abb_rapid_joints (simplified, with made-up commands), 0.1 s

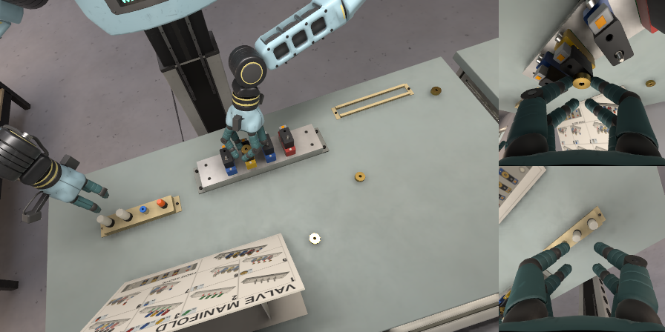R joints 45 69 -55 116 -107 89 -10, 413 -300 170, 0 0 -100, -61 -79 0, 33, tips 18 -24 131, 19 25 131, -19 25 131, -19 -24 131. L joints 70 48 -102 126 -137 59 138, 397 71 119, 33 -28 -90, 67 75 1, 21, tips 19 18 130, 19 -19 131, -19 -12 129, -19 12 129. Torso joints 848. Base. Camera 765 67 763, -45 1 -89, 29 95 -14
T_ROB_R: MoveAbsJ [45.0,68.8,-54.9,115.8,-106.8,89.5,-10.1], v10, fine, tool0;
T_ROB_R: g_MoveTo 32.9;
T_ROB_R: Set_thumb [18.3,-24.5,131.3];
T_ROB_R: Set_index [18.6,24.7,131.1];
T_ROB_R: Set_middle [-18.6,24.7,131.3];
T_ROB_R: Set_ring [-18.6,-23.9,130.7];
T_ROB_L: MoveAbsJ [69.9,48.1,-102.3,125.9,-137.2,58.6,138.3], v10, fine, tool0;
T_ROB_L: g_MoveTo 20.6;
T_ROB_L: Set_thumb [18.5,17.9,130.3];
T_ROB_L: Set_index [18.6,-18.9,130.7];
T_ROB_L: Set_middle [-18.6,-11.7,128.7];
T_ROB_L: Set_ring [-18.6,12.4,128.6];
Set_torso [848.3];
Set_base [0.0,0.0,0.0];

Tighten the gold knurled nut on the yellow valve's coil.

T_ROB_R: MoveAbsJ [45.1,68.9,-54.8,115.9,-106.6,89.7,-10.0], v10, fine, tool0;
T_ROB_R: Set_index [18.6,23.9,131.4];
T_ROB_R: Set_middle [-18.6,24.6,131.4];
T_ROB_R: Set_ring [-18.6,-23.8,130.6];
T_ROB_L: MoveAbsJ [79.0,49.3,-108.5,119.8,-111.2,45.6,90.7], v400, fine, tool0;
T_ROB_L: g_MoveTo 5.6;
T_ROB_L: Set_thumb [18.5,9.0,127.4];
T_ROB_L: Set_index [18.6,-6.0,125.7];
T_ROB_L: Set_middle [-18.6,-5.3,125.7];
T_ROB_L: Set_ring [-18.6,6.0,125.9];
Set_torso [846.7];
Set_base [0.1,0.0,0.0];
